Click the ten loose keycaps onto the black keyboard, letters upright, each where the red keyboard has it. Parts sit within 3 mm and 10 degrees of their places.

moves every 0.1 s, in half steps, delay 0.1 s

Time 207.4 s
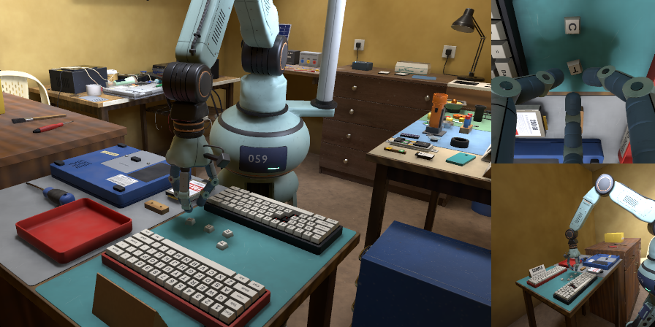C521 R473599448500600500408500462023t500481646i517510646m484510647e495473502

R500512500500498500500
R500524500500496500500
R500532500
R500534500500498500500
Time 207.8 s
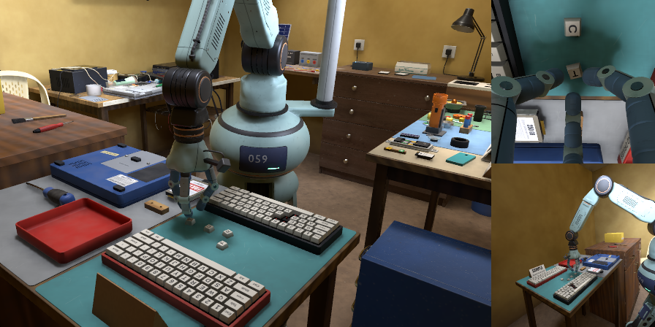C521 R473604448500600500408500460023t500481646i517510646m484510647e495475500

R500528500
R500518500
R500510500
hold
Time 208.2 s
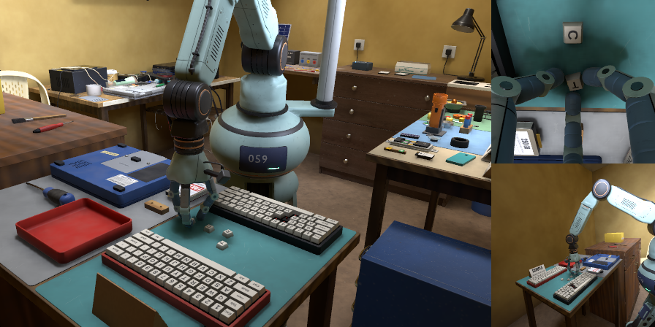C521 R473608448500600500408500460023t500481646i517510646m484510647e494478498

hold
Rt500504500i496498500m504497500
hold
Rt500504500i496498500m505497500
Rt500504500i496498500m505498500
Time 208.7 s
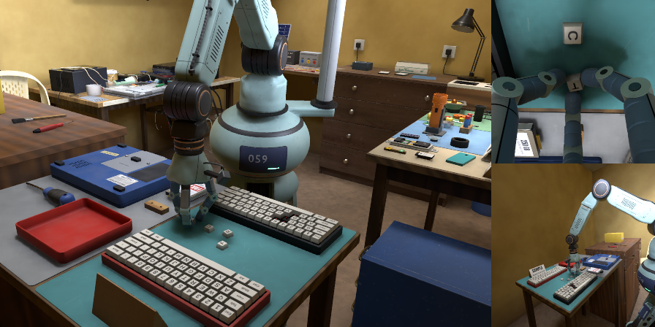C521 R473608448500600500408500460016t500484646i514508647m486507647e494478498

Rt500501500i499499499m502499499
Rt500503498i495497497m505497497
hold
hold
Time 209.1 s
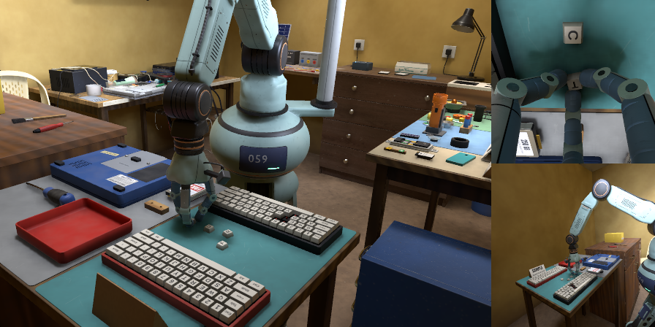C521 R473608448500600500408500460014t500485646i513508646m488507647e494478498

hold
R500490500
R502478500500498500500
R508464499500492500500
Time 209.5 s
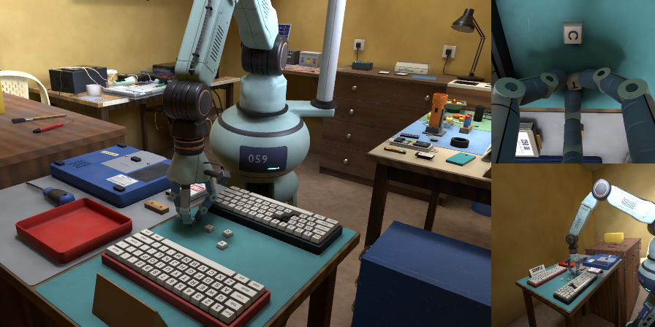C521 R473607448500600500409500460014t500485646i513508646m488506647e494476499

R522460498500482500500
R548460495500462500500
R570468493500442500500
R586482492500428500500
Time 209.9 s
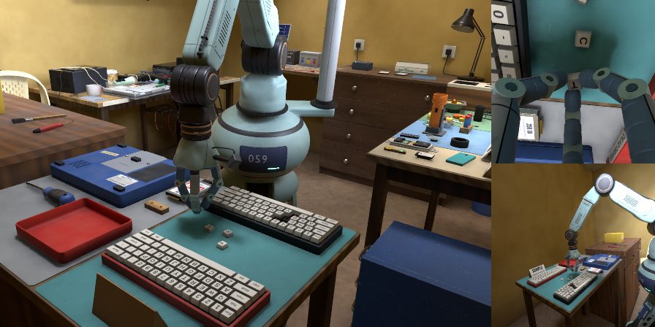C521 R481598447500600500419500441014t500485646i513508646m488506646e500471503

R592494493500422500500
R596500492500418500500
R596502492502420500500
R594504491502424498500
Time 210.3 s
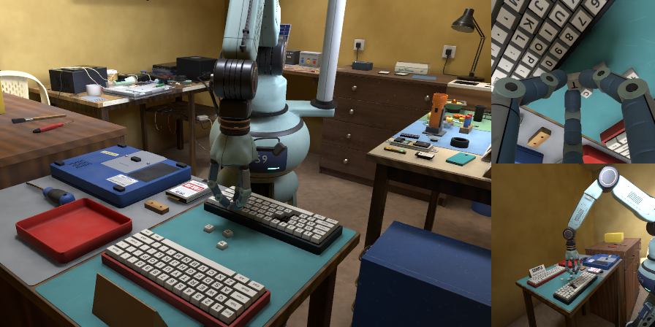C521 R501597445499600500466499406014t500485646i513508646m488506646e511469502

R586506490500428498500
R564508494500446498500
R540506497500466500500
R518504499500484500500i497497499
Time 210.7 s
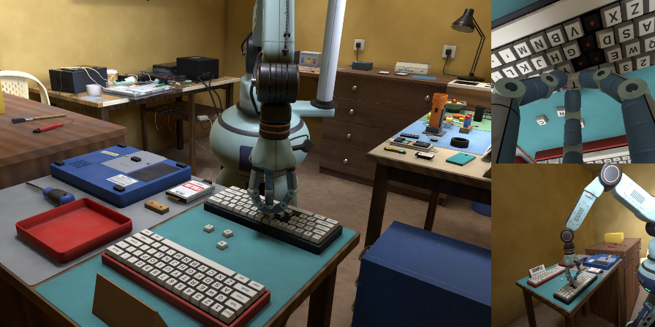C521 R517598444500600500512500401014t500485646i513508646m488506646e517471501

R504502499500496498500
hold
hold
R498504500500496500500
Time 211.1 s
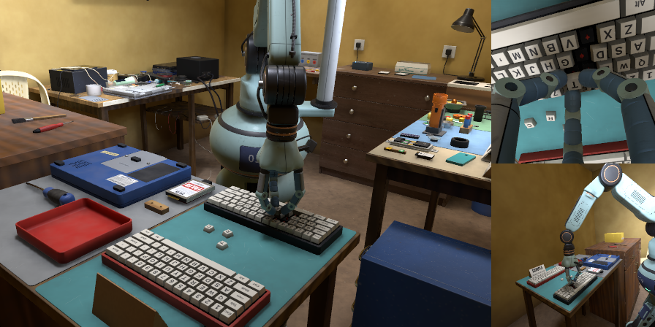C521 R519599444500600500516500401014t500484646i514507647m488506646e517471501

R498508500500494500500
R498510500500496500500
R500508500i497498498m502498499
Rt500501500i499499500m501499500
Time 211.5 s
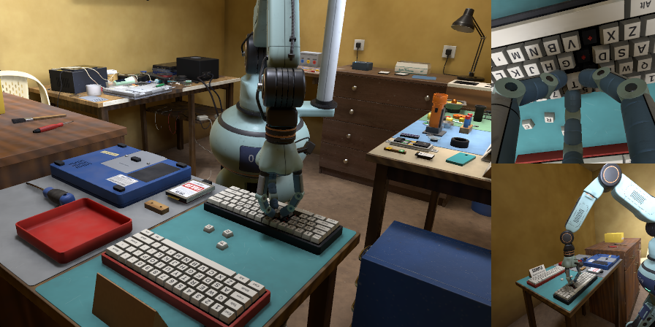C521 R518600444500600500519500402014t500484646i514507647m488506646e517472500

R500502500t500499500i501501500m499501500
Rt500497500i502501500m498501500
hold
hold
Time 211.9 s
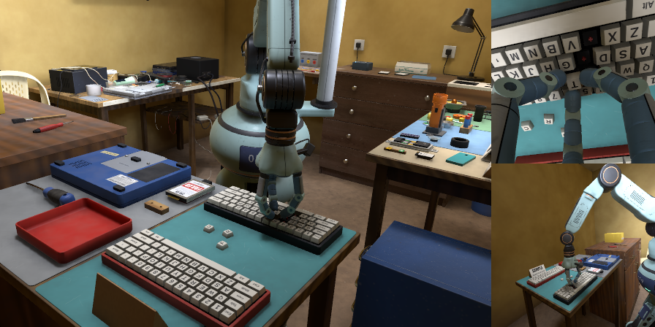C521 R518601444500600500519500402017t500482646i515508647m487507647e517472500

Rt500501500i501501500m498502500
Rt500501500
Rt500500501
Rt500499500
hold
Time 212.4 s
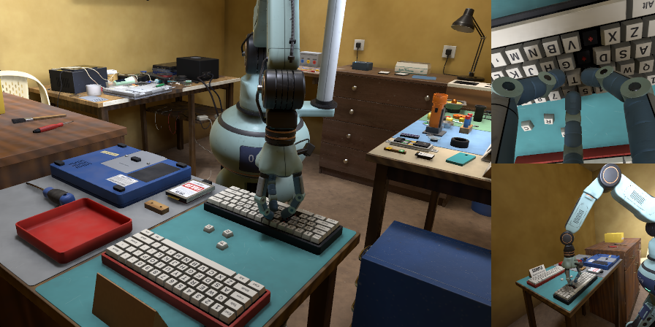C521 R518601444500600500519500402021t500481646i516509647m484509647e517472500

hold
R502498500
R502496500t500504500i495498500m505497500
R502496500
Rt500504500i495497500
Rt500504501i495497500m505497500
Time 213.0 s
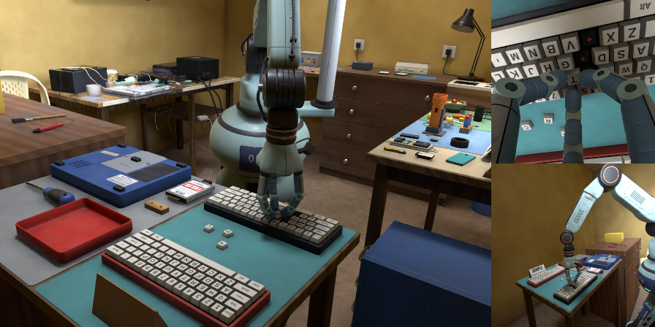C521 R519600444500600500519500402012t500485646i512507647m489507647e517472500

Rt500504501i495497500m505497500
Rt500505500i495497500m505497500
Rt500506499i495497499m505497499
Rt500506499i496497499
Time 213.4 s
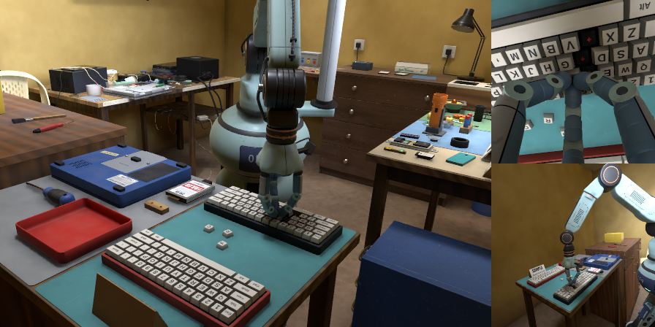C521 R519600444500600500519500402001t500491647i507504647m493504647e517472500

Rt500504500i498499499m502499499
R500504500t500504498i494497497m506496497
R500508500i493496497m507496497
R500512500t500504498
R500516500i493496496m507496496
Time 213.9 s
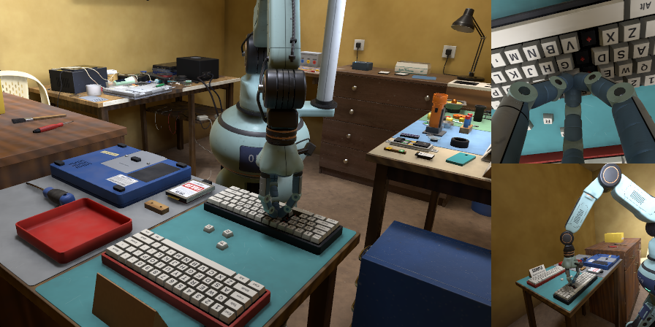C521 R519600444500600500519500402000t500492647i506503647m494503647e517472500

R500518502
R500520502t500505497
hold
R500520500
Rt500505498
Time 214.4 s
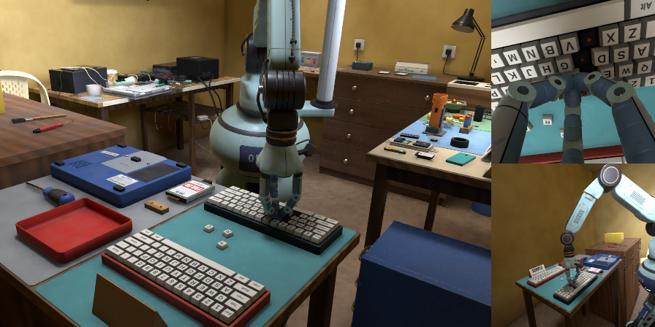C521 R519601444500600499519499402000t500492646i506503646m494503646e517472500

Ri493497497
Rm507497497
R498514500t500504498i494497497m506497497
R498498500t500499499i499501499m500501499
R494484499500502500500t500492500i507505500m493505500
R483480495500506500500t500489500i510507500m490507500
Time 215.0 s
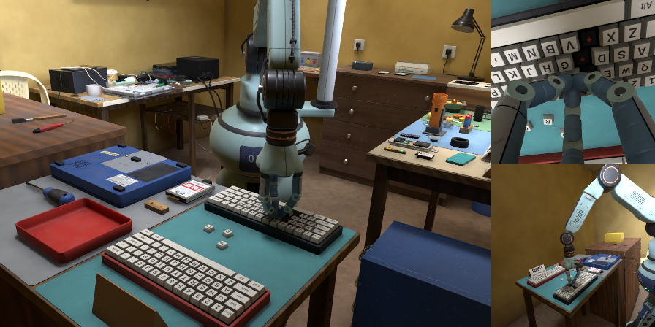C521 R518600443500600500518500402003t500490646i508504646m492504646e517471501

R464482491500512500500
R439488481500522500500
R422494476500528500500
R418504475500530500500
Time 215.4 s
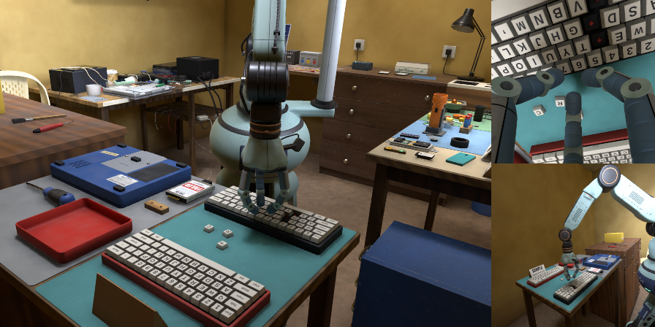C521 R506597440500600500504500400022t500480647i516510647m484510647e511472500

R427512479500526500500m499500500
R446514486500518502500
R468510492500512502500
hold
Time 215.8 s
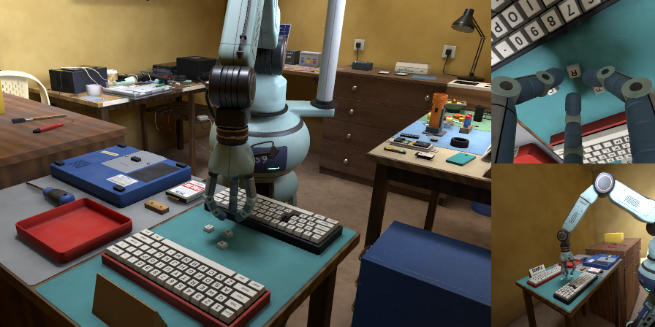C521 R494599436500600500488500401023t500480647i516510647m483510647e505476497

R498500500
R500500500
hold
R500506500
R500516500
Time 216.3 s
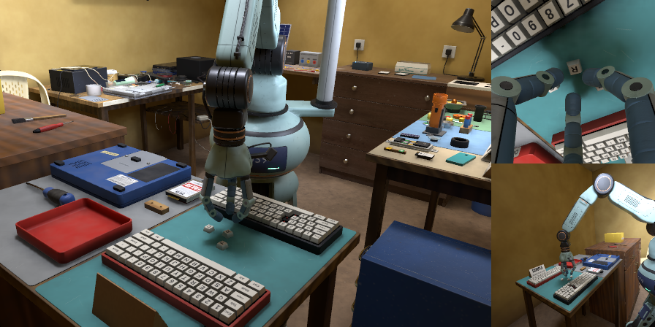C521 R494599436500600500488500401023t500480647i517510647m483510647e505476497

R500526500500498500500
R500534500
R500532500
R500524500
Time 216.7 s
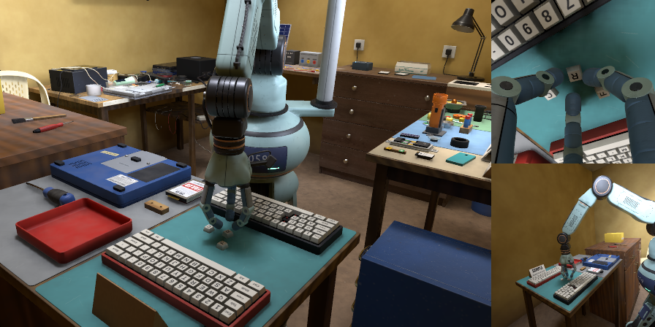C521 R494605436500600500489500401023t500480647i517510647m483510647e505480494

R500516500
hold
R500502500
Rt500503500i497498500m503498500
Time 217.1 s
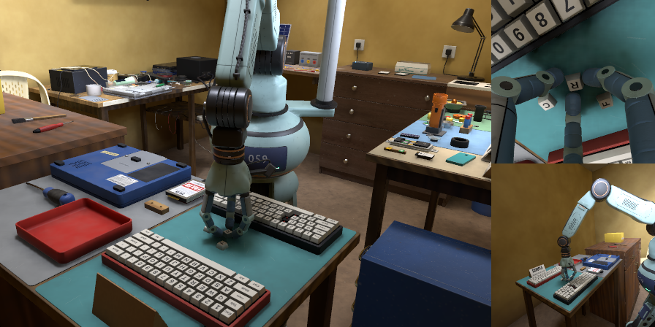C521 R494608436500600500489500401023t500480647i516510647m483510647e505481493

Rt500505500i495497500m505497500
Rt500505500
Rt500505500i495497500m505497500
Rt500501500i498498499m502499499
Rt500504498i494496497m506497497
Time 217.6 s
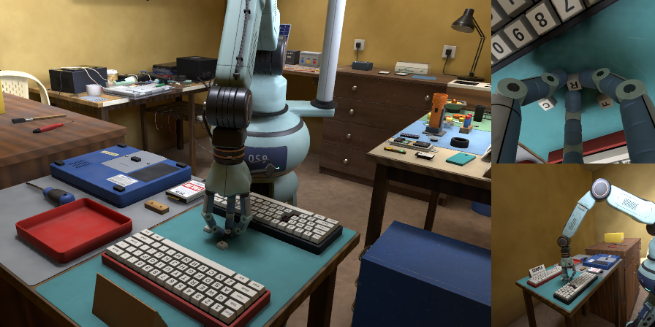C521 R494608436500600500489500401014t500485647i513508648m487508648e505481493

hold
Ri495497497m505497497
hold
hold
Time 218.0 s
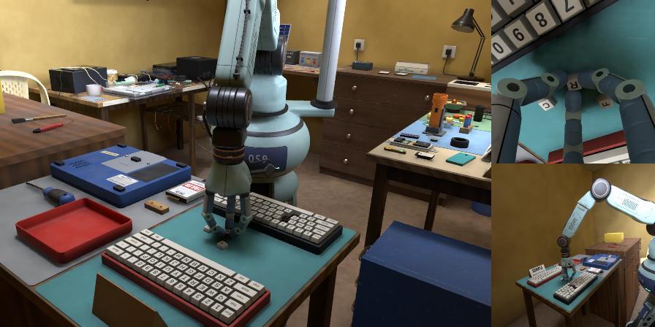C521 R494608436500600500489500401013t500485647i512507647m488507647e505481493

R500490500
R502478500
R511466502500496500500
R525460505500492500500
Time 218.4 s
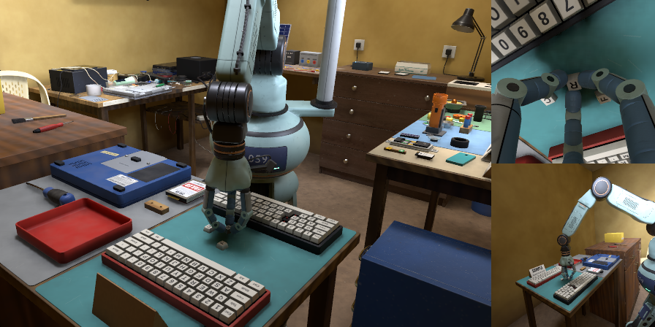C521 R494604436500600500490500400013t500485647i512507647m488507647e505478495

R555462510500486500500
R584470513500480500500
R599486516500476500500
R601500516500476500500
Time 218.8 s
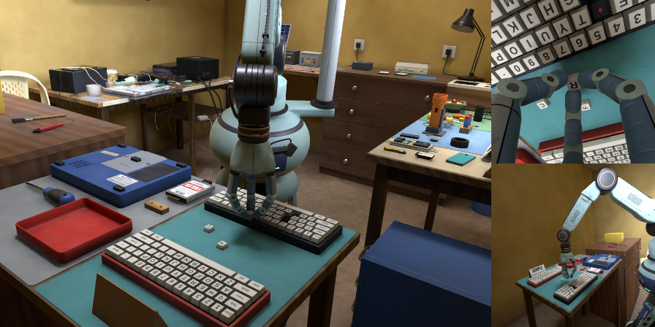C521 R511597439500600499504499400013t500485647i512507647m488507646e514472500

R574506513500482500500
R546506508502488498500
R521504504
R506502501m503497498
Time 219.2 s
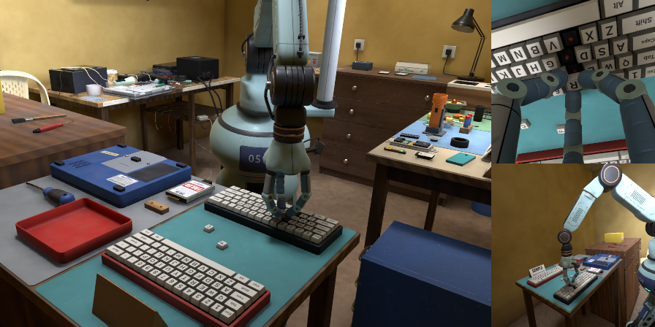C521 R522598441500600500514500401013t500485647i512507647m488507646e519472500

hold
hold
R500504500500502500500
R500508500500506500500
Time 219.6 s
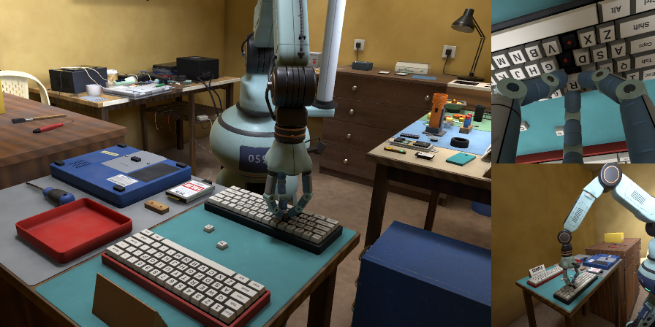C521 R523599441500600500513500401013t500485647i512507647m487507647e519472500

R500510500
R500510498t500503498i497498498
Rt500501500i499499500m501499500
Rt500499500i501501500m499501500
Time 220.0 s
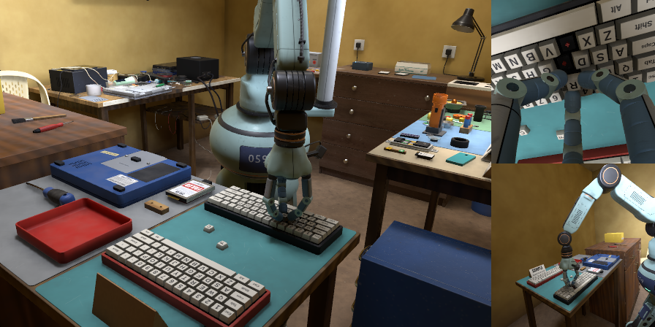C521 R523601441500600500511500401014t500485647i512508647m487507647e519473499

Rt500497500i503502500m497502500
hold
Rt500498500
Ri502501500
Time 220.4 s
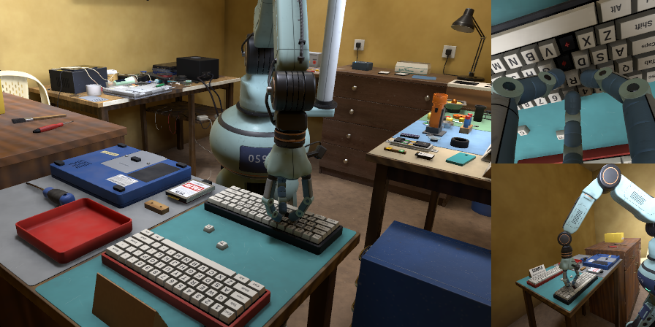C521 R523601441500600500511500401020t500482647i515509647m484509647e519473499

Ri501500500
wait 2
R500498500
R500496500t500505500i496497500m505498500
hold
Rt500506500i496497500m505498500
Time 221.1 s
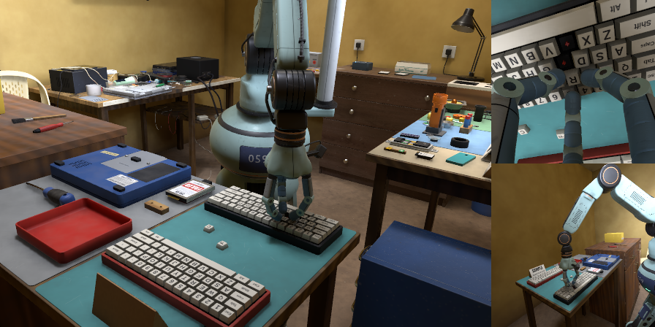C521 R523600441500600500511500401014t500485647i513508647m487508647e519473499

Rt500505500i495497500m505497500
Rt500505500i495498500m505497500
Rt500506500i495497500m505497500
Rt500506500i495497500m505497500
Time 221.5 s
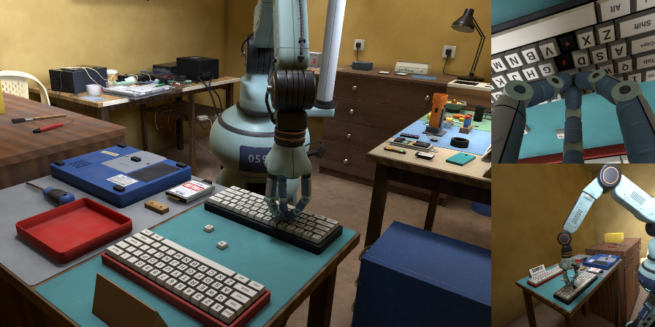C521 R523600441500600500511500401002t500491647i508505647m492505647e519473499

Rt500503499m503498499
Rt500505498i494496497m506496497
R500504500t500506497i493496496m507496496
R500508500
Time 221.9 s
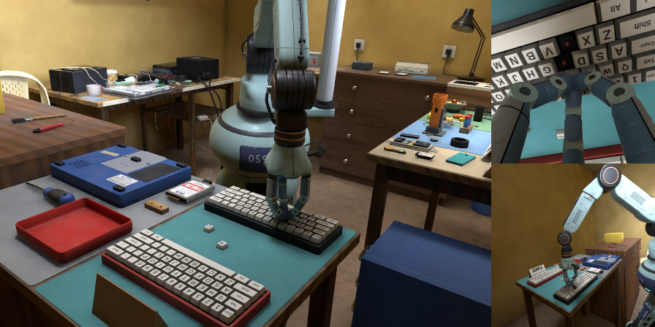C521 R523600441500600500511500401000t500493647i506504647m494504647e519473499

R500512500
R500516500m507496496
R500520500
R500522500
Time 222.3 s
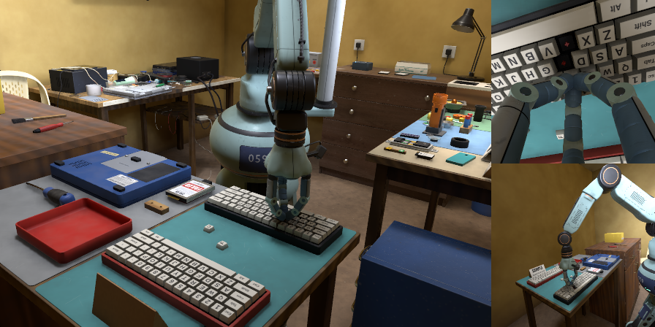C521 R523601441500600500511500401000t500493647i506504647m494504647e519474498

R500522500
Rm507496497
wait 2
R500504500t500504498i495497497m505497497
R498488498t500497499i501501499m499501499
R482482491t500490499i508504499m492504499
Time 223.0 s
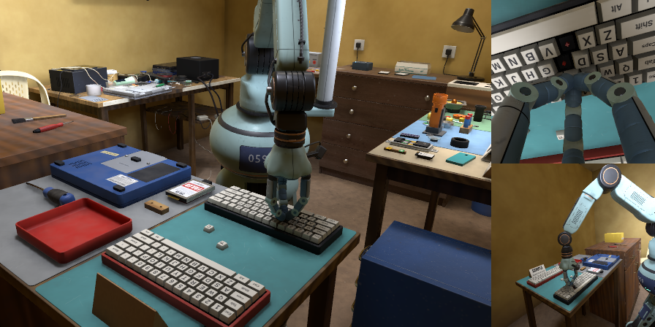C521 R522600441500600500511500401000t500493647i507504647m494504647e519473499

R462482483498502500500t500488500i510506500m490506500
R433488466500504500500
R408492452500506500500
R396500446500506500500i502501500
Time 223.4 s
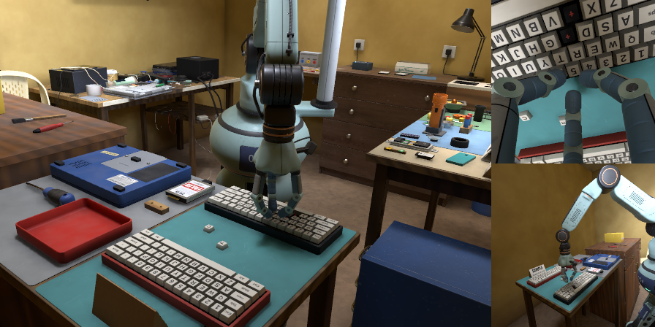C521 R511597435500600500509500400021t500481647i516509647m485509647e512475497

R403510451500504500500m499500500
R426512463498504502500
R453510476
R478506490
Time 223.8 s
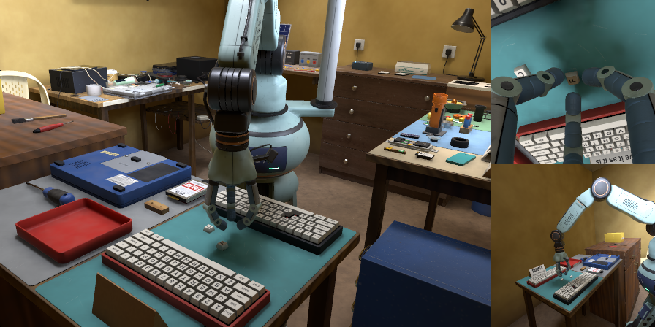C521 R493598426500600500506500400023t500480647i517510647m483510647e504482493

R493504497500500500500
R500500500
hold
R502502500
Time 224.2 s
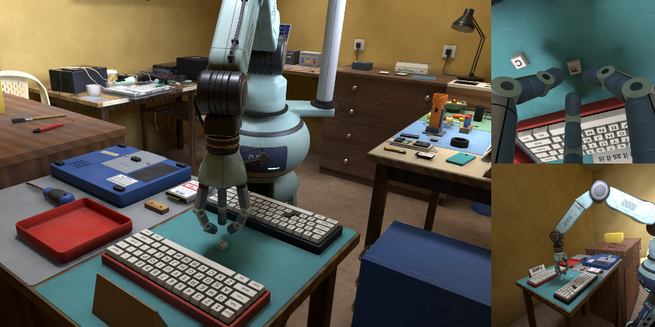C521 R491599425500600500506500400023t500480647i517510647m483510647e504483492

R500512500
R500524500
R500532500
R500534500
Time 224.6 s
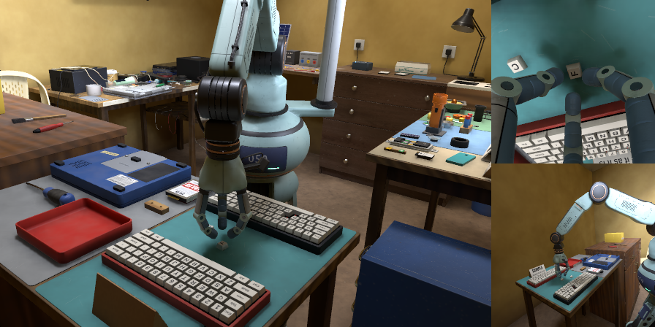C521 R491604425500600500506500400023t500480647i517510647m483510647e504485491

R500526498
R500520500
hold
hold
